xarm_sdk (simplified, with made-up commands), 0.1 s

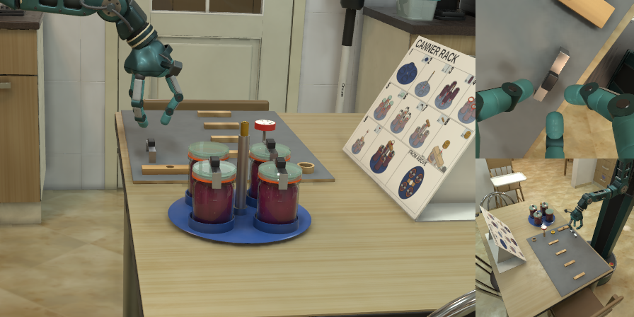R 323 -74 92, 0 0 -100, -98 19 0, 31, tips 0 -33 152, 17 10 153, -17 10 152. Base. Camera -92 -1592 509, 36 88 -30, 93 -36 5
arm.set_servo_cartesian([322.6, -73.5, 92.4, -179.9, 0.1, -100.9])
arm.set_gripper_position(181)
arm.move_thumb(0.0, -32.8, 152.4)
arm.move_index(17.1, 9.9, 152.5)
arm.move_middle(-16.9, 9.8, 152.1)
base.move(0.0, 0.0, 0.0)

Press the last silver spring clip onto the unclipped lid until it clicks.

arm.set_servo_cartesian([322.2, -72.1, 82.4, -179.9, 0.1, -101.4])
arm.set_gripper_position(183)
arm.move_thumb(0.0, -32.9, 152.4)
arm.move_index(16.8, 10.2, 152.5)
arm.move_middle(-16.6, 10.0, 152.2)
base.move(-0.2, 0.0, 0.0)
